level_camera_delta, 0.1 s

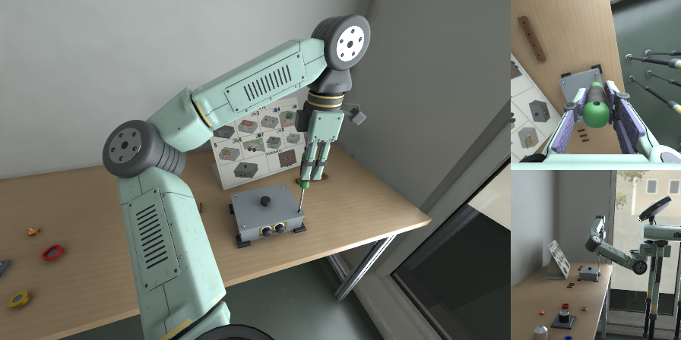R 130 259 349, 0 100 0, 1 0 -100, 30. Base. Head -16 37. Camera 491, 0 61 80, 100 0 0

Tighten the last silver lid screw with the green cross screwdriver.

R500503500501559500470 B500500500 E500500
